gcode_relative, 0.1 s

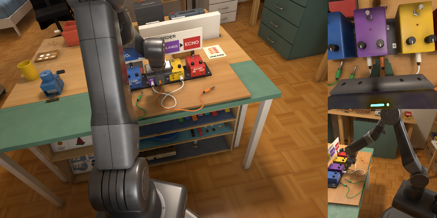R 611 80 57, 31 14 -94, 41 -91 0, 12. Camera -105 -208 631, 66 27 -70, 26 -96 -13

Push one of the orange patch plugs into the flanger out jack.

G91 G1 X2.3 Y1.0 Z0.1 A0.0 B0.0 C0.0 S0.1
